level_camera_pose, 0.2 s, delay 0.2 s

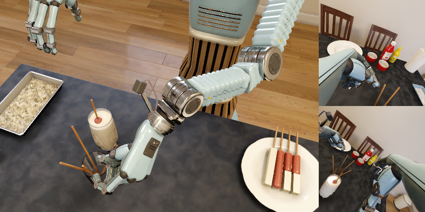R -236 431 554, 0 100 0, -32 0 -95, 108, tips 16 23 126, 25 155 127, 7 155 127, -11 156 122, -28 156 103. L -132 573 253, -81 53 25, 15 -22 96, 3, tips 18 -70 128, 16 -109 127, 7 -69 79, -9 -63 71, -21 -61 62. Camera 804, 0 80 60, 100 0 0
R441608388500600500468500405108t500500500i500500500m500500500r500500500l500500500 L467643313419553525515478596003t500500500i500500500m500500500r500500500l500500500

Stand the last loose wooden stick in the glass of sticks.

L482640319427563528530492595003t498500500m500500502l501500500
